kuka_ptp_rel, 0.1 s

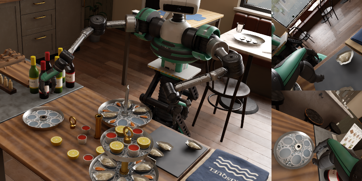R joints 91 44 -107 63 -117 52 -116, 658 -370 136, -1 0 -100, 87 -50 -1, 16, tips 15 31 124, 24 62 125, 7 62 125, -10 40 66, -21 39 60. L joints 97 54 -115 97 112 -99 -146, 360 283 129, -1 -1 -100, 99 -10 -1, 63, tips 15 -8 124, 24 -86 126, 7 -86 125, -10 -40 66, -21 -39 59. Torso joints 321. Base. Camera 1738 945 1061, -73 -50 -46, -60 79 9

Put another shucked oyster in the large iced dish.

R: PTP_REL {A1 0.00, A2 0.04, A3 -0.01, A4 0.06, A5 -0.03, A6 0.00, A7 0.04}
R: GRIP(16.2)
L: PTP_REL {A1 -1.15, A2 1.62, A3 -0.29, A4 -1.87, A5 -1.50, A6 0.27, A7 -2.40}
